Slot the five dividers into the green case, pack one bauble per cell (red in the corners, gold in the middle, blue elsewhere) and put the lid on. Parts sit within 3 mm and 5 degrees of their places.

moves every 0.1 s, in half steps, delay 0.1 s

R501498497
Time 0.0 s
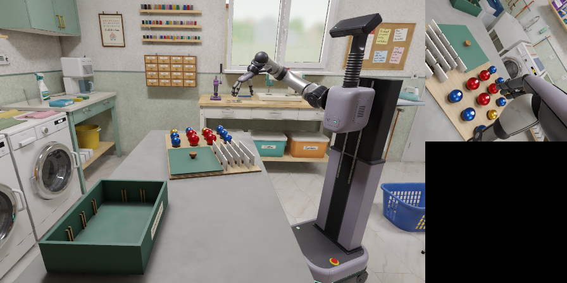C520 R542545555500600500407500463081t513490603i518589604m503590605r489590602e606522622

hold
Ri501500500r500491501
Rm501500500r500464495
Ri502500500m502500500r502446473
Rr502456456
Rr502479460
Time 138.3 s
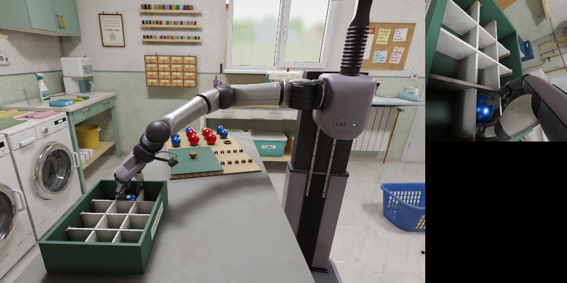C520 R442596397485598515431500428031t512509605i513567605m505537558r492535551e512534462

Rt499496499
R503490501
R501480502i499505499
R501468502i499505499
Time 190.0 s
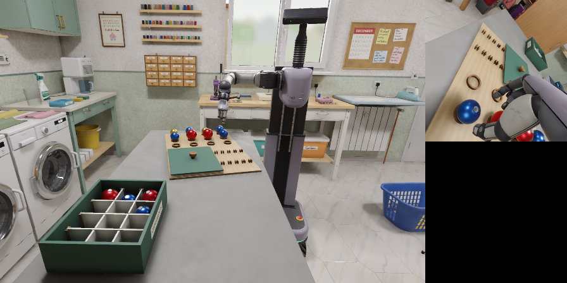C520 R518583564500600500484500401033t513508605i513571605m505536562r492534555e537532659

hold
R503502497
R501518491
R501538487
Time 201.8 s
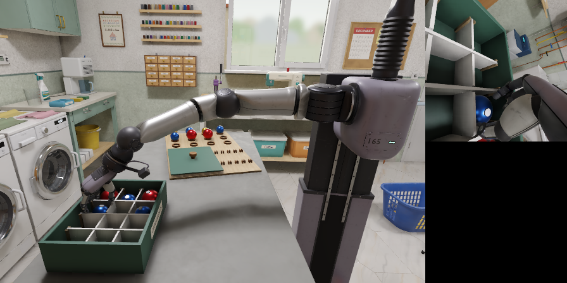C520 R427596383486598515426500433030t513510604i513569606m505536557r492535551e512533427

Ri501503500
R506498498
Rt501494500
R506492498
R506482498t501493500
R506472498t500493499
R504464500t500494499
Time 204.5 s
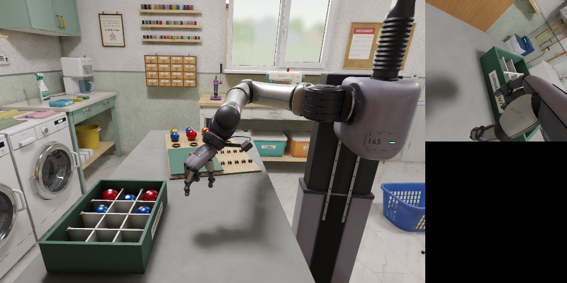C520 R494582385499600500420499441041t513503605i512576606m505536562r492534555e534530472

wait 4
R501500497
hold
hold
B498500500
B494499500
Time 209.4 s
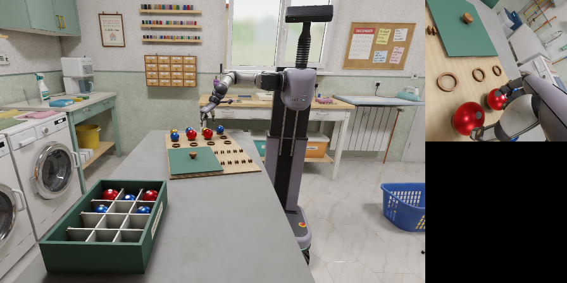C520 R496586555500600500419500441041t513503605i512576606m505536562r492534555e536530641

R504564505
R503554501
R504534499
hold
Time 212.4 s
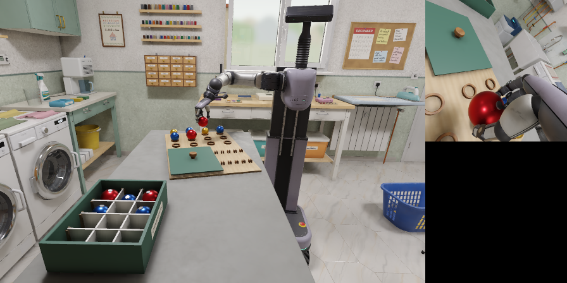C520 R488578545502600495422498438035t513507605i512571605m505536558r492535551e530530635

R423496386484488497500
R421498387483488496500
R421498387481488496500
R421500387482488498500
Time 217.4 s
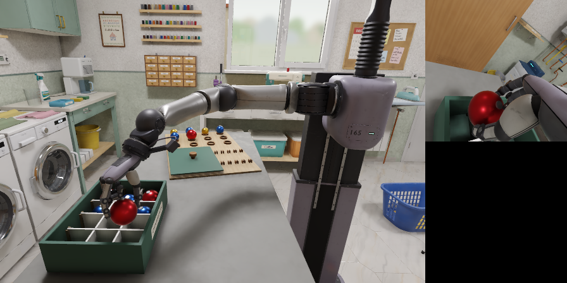C520 R455577355510596474431488428035t513507605i513571606m505536558r492535551e511531443

R506514493
R510530488501498502500
R510554486
R507570491
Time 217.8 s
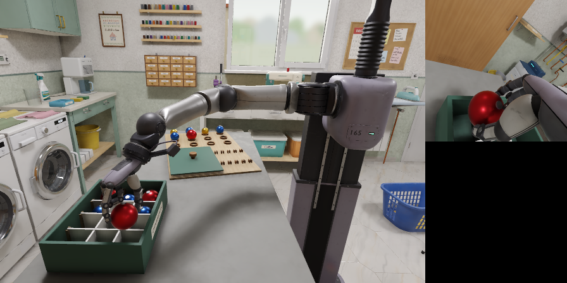C520 R455580354509596475432488428035t513507605i513571606m505536558r492535551e511531442

R505572496
R504562499
R503548501
R503534501t499503500i500497500
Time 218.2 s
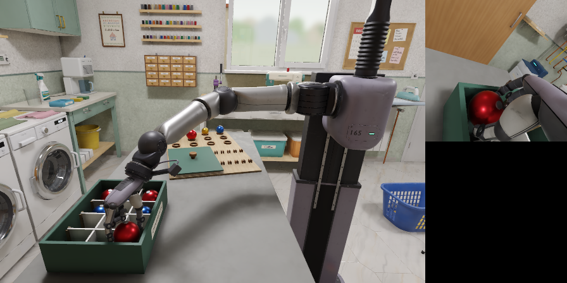C520 R456591353509596475432488428035t513507605i513571606m505536558r492535551e511533439

R503520501t500501500i500499500
Rt500499500i500501500
Rt500498500i500502500
Rt500498500
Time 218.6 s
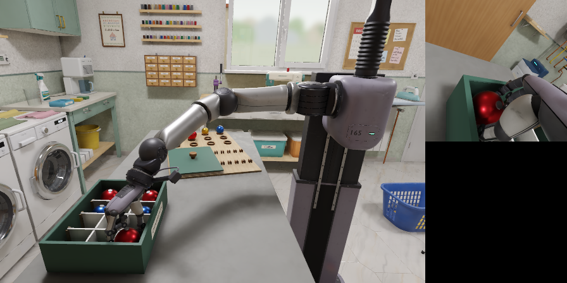C520 R456595353509596475432487428036t513506605i513572605m505536558r492535551e511534437

hold
hold
R502488499
R502478499
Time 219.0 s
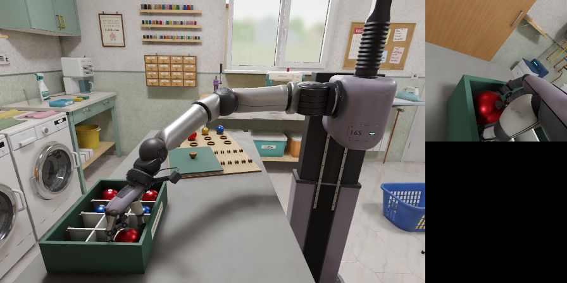C520 R456595353509596475432487428036t513506605i513573605m505536558r492535551e511534437

R502466499t499498500i500501500
R505456502m500500502r500499502
R505438507m500500503r500499503
R506424517500498500500t500499500i500502500m500500503r500499503
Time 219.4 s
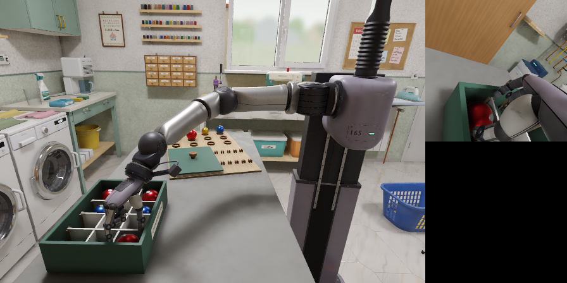C520 R456590353509596475432488428039t513504605i513574606m505536559r492534552e511533439

R513428551505490502500m500500503r500500502
R522446588508480505500
R528472620512472508500r500500501
R531490634512468508500
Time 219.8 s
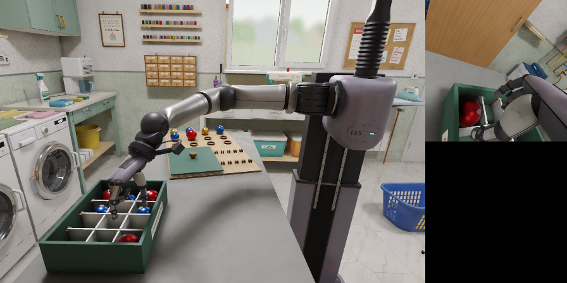C520 R458580362509597478437488423040t513503605i513575606m505536562r492534555e511532447

R533502639512468508500e531508615
R536506640512466508500
R534508641512466508500
R534506641512466508500
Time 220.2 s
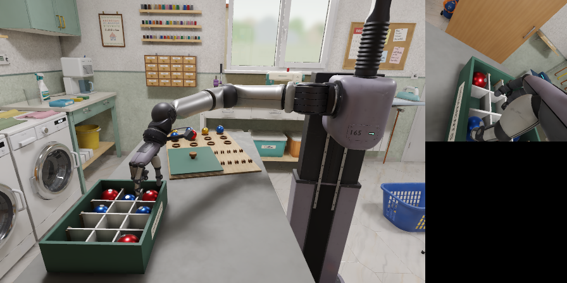C520 R462580384507599486452491413041t513503605i513575606m505536562r492534555e516533466

R534508641514466508500
R534508641514468508500
R533508637512468508500
R532508631512470508500
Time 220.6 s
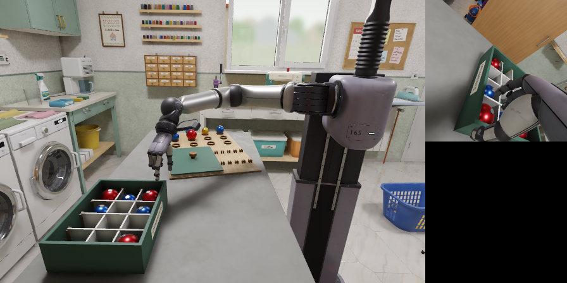C520 R467581408504600494469495405041t513503605i513575606m505536562r492534555e524535482

R528508609509474507500
R520506582508480505500
R514502548
R507500523
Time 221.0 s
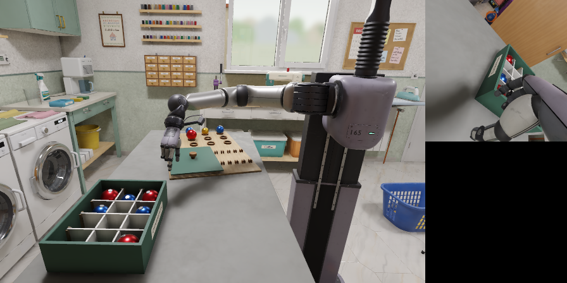C520 R471583425500600499482499402041t513503605i513575606m505536562r492534555e532537491

R505500507502496499500
hold
hold
hold
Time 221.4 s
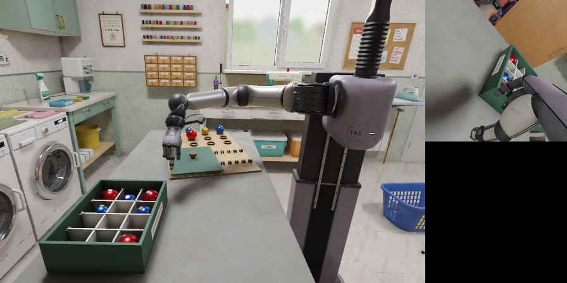C520 R472583427500600500484500401041t513503605i513575606m505536562r492534555e534537492

B498500500
B492499500
B484498500
B476496500
B468495500
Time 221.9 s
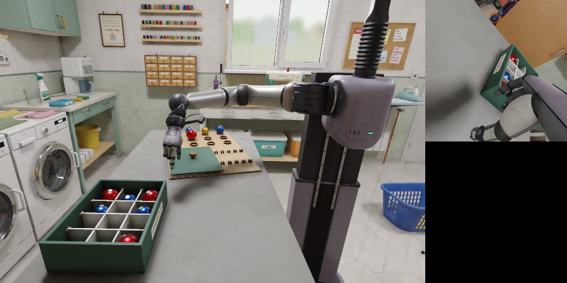C520 R472583430500600500485500401041t513503605i513575606m505536562r492534555e534537496

R501498504 B460494500
B453494500
B448493501
B443492501
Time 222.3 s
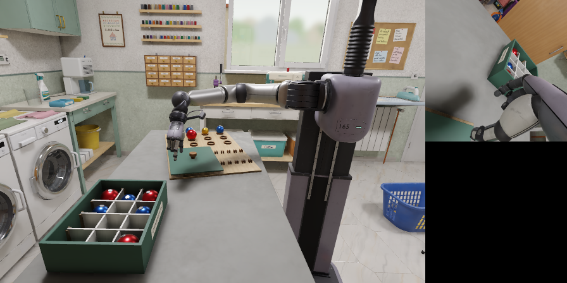C520 R472583447500600500484500401041t513503605i513575606m505536562r492534555e534537513

B438491500
B435491500
B433491500
B432490500
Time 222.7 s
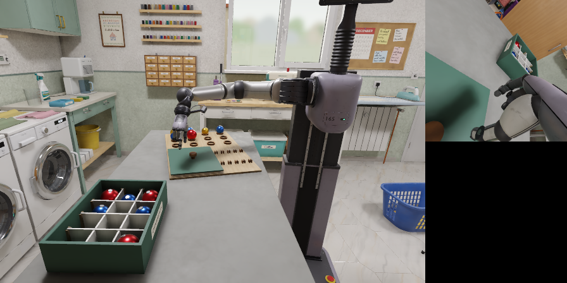C520 R472583474500600500485500401041t513503605i513575606m505536562r492534555e534537540

B432490500
B432491500
B434491500
B437491501
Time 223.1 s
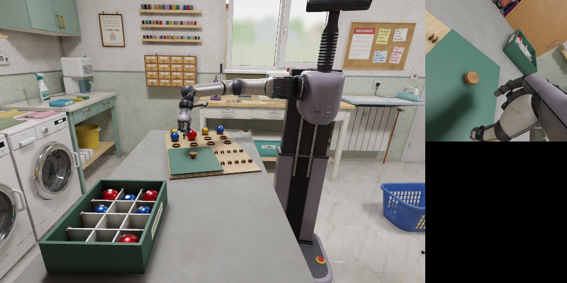C520 R473583505500600500485500401041t513503605i513575606m505536562r492534555e535537571

B441492501
B446492500
B452493500
B458494500
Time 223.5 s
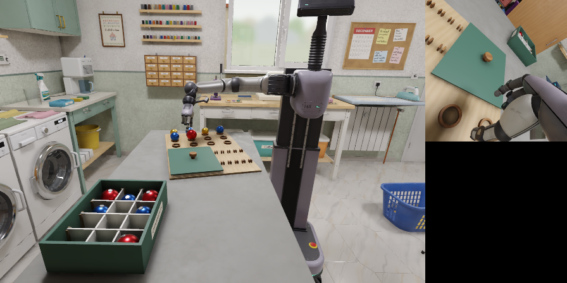C520 R474583532500600500485500401041t513503605i513575606m505536562r492534555e535537597

B465495500
B473496500
B481498500
B489499500
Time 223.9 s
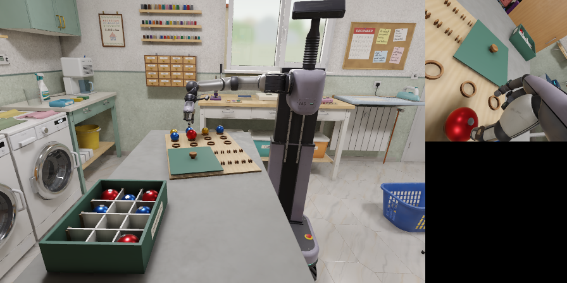C520 R474583548500600500485500401041t513503605i513575606m505536562r492534555e535537613

hold
hold
hold
hold
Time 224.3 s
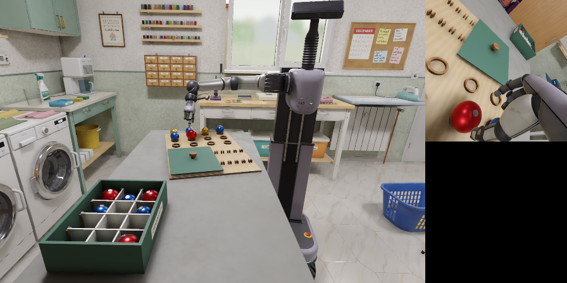C520 R474583550500600500485500401041t513503605i513575606m505536562r492534555e536537616

hold
R503516501
R502536499
R502558499
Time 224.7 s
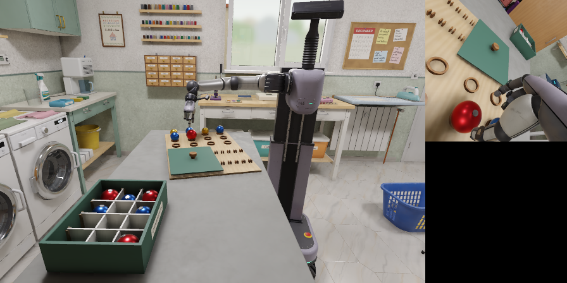C520 R474583551500600500485500401041t513503605i513575606m505536562r492534555e536537616

R502568499
R504564499
R504552499
R502534499
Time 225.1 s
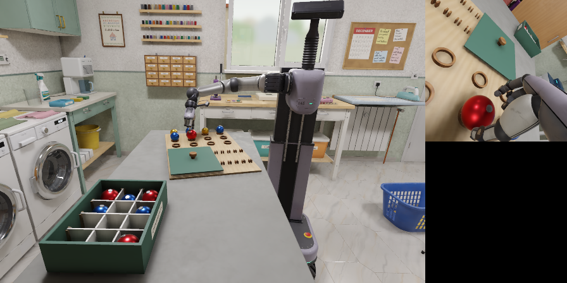C520 R474593551500600500485500401041t513503605i513575606m505536562r492534555e536539615

hold
hold
Rt500503500i500497500
Rt500504500i500496500
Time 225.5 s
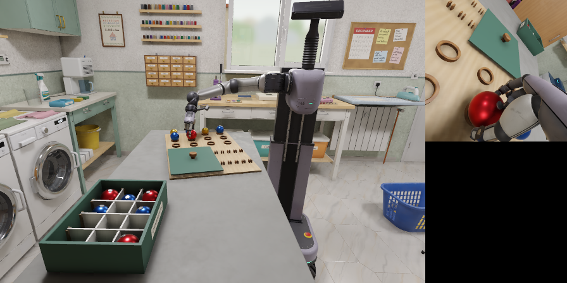C520 R474597551500600500485500401040t513503605i513575606m505536562r492534555e535541615

Ri500496500
Rt500504500i500496500
Rt500499500i500496500
Rt500501500i500499500
Rt500504500i500497500m500500499r500500499
Rt500504500m500500498r500500498
Rt500504500i500496500m500500497
Ri500495500r500500498
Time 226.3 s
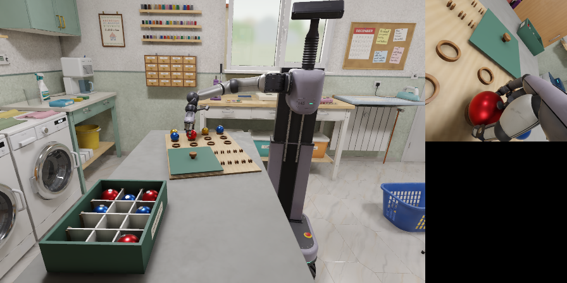C520 R474598551500600500485500401035t513506605i513571605m505536561r492534554e535541615

R503498497t500504500m500500498r500500498
hold
Rm500500499r500501498
R501490497
R501474497
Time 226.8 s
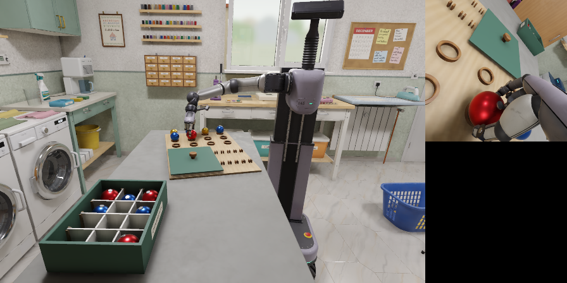C520 R474597551500600500485500401035t512506605i512571605m505536558r492534552e535541615

R501450497
R502426499e502480506
R493410494500504500500e498480501
R475406486499512503500
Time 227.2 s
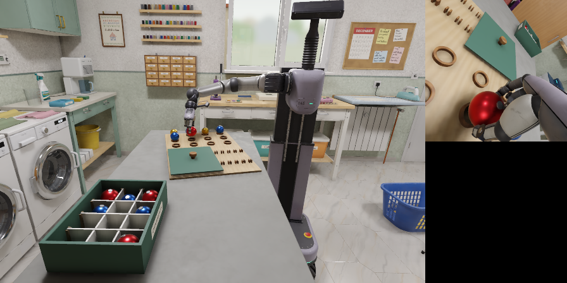C520 R474591551500600500485500401035t512506605i512570605m505536558r492535551e536538616

R449420472499522503500
R422450459497532503500
R401474448495542504500
R391490443495546504500
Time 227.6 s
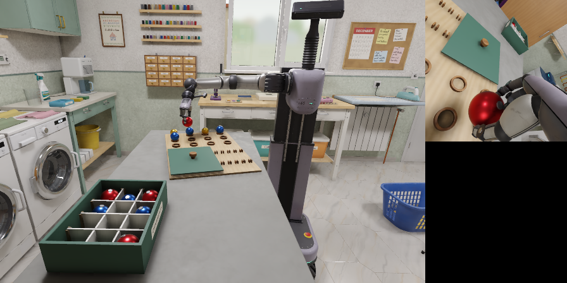C520 R467578548499600499475499403035t512506605i512570605m505536558r492535551e532535612

R386496441495548504500
R386498441496548506500
R386498442496548506500
R389498444496548506500
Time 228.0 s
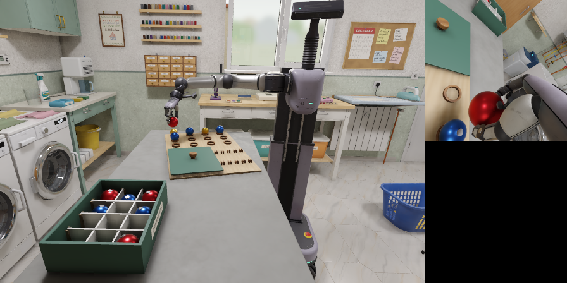C520 R449577538497600497451496413035t512506605i512570605m505536558r492535551e523532600

R402498449496542506500
R422498459496534506500
R447498473498524505500
hold
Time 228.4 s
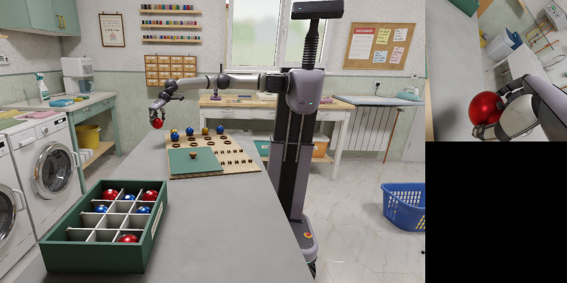C520 R432577530495600495432493427035t512506605i512570605m505536558r492535551e516531583

hold
R497498499
R500498500501502502500
hold
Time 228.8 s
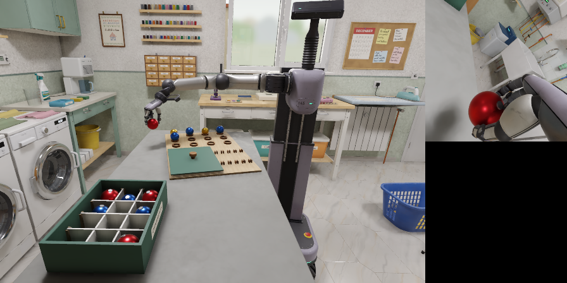C520 R428577529493600495428492431035t512506605i512570605m505536558r492535551e515531578

hold
R504498499
hold
hold
B503500500
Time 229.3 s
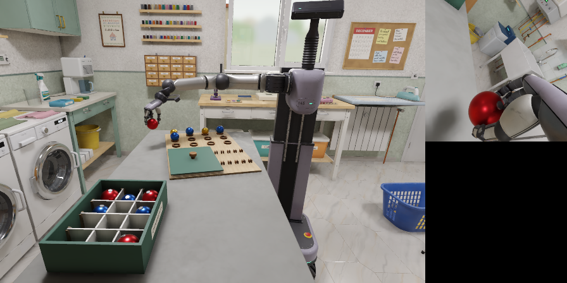C520 R428577528492600495428491431035t512506605i512570605m505536558r492535551e515531578

B509501500
B516502500
B522503499
B528504499
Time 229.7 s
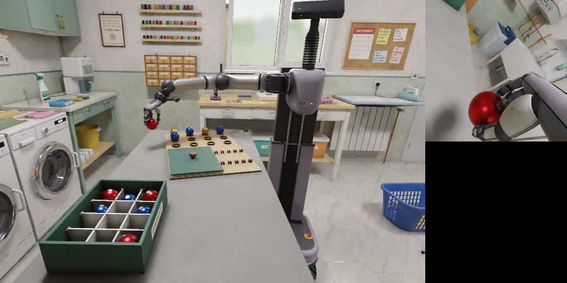C520 R428577526492600495428491431035t512506605i512570605m505536558r492535551e515531575

B534505500
B539506500
B544506499
B549507499
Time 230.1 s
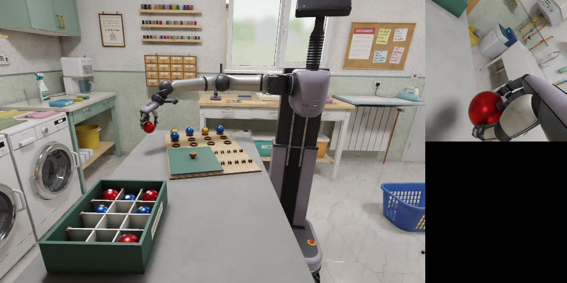C520 R428577511492600495428491431035t512506605i512570605m505536558r492535551e514531560

B554508499
B558508499
B561508499
B564509499
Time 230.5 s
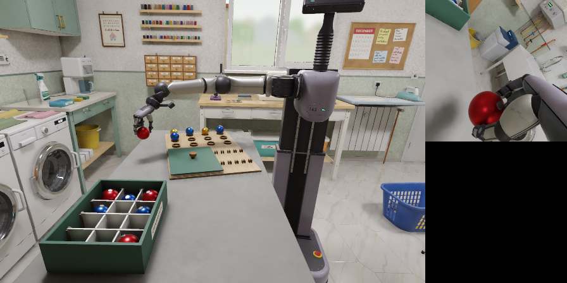C520 R427577488492600495427491432035t512506605i512570605m505536558r492535551e514531537

B567510499
B569510499
B570509499
B571509499
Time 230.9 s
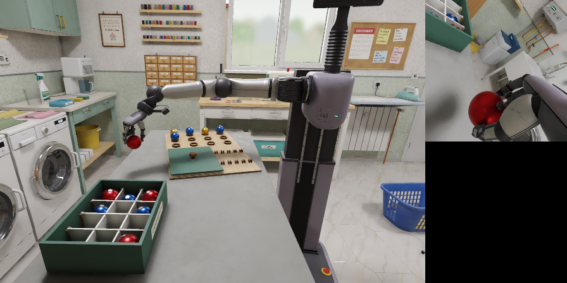C520 R426577458492600495427491432035t512506605i512570605m505536558r492535551e513531507

B571510498
B571510498
B570510499
B568510499
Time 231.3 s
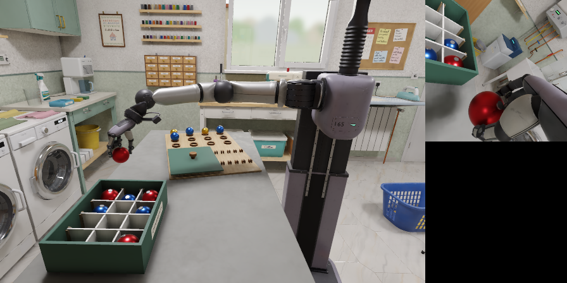C520 R425577427492600496427491432035t512506605i512570605m505536558r492535551e512531476

B566509499
B563509499
B560509499
B557508499
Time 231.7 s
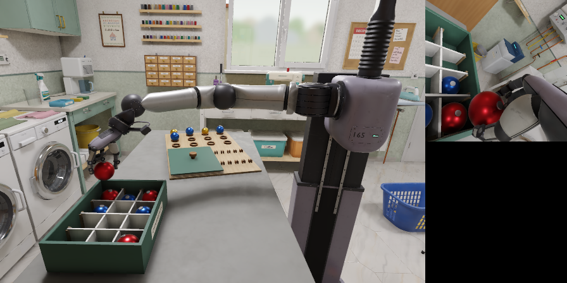C520 R424577398492600496427491433035t512506605i512570605m505536558r492535551e512531447

B553507499
B548507499
B543506499
B538505500
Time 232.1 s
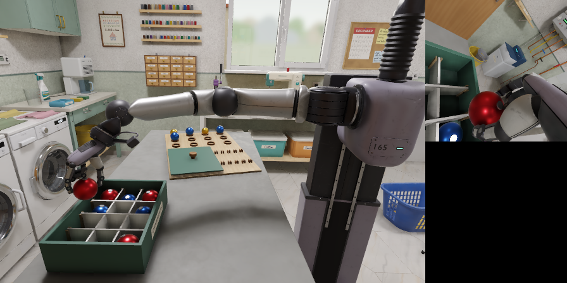C520 R423577375492600496426492433035t512506605i512570605m505536558r492535551e511531423

B532504500
B526504499
B520503499
B514502500
